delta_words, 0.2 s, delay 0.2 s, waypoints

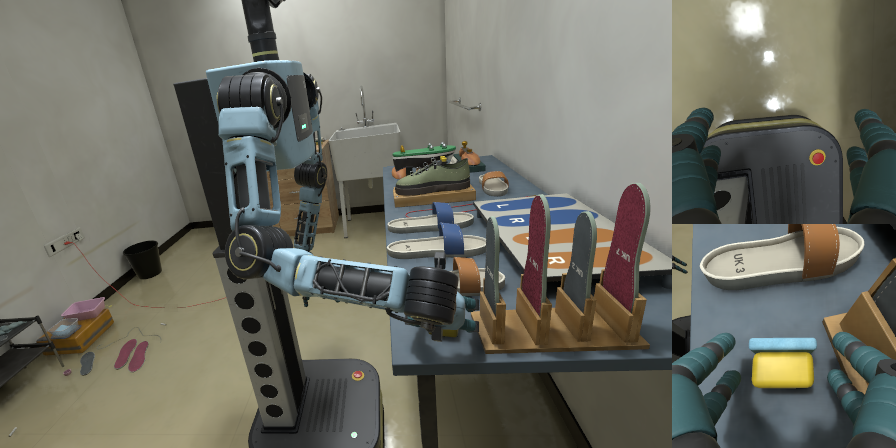R 146 439 573, 25 68 69, 94 0 -34, 79, tips 19 -48 131, 19 48 131, -19 48 131, -19 -48 131. L -164 785 1214, 18 96 22, 97 -14 -18, 112, tips 19 66 131, 19 -66 131, -19 -66 131, -19 66 131. Base. Camera 1281, -5 37 93, 99 14 0

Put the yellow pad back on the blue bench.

R right 1 down 15 tipaway 0 open 1t500500500i500500500m500500500r500500500 L right 0 tipnear 1 B500500500
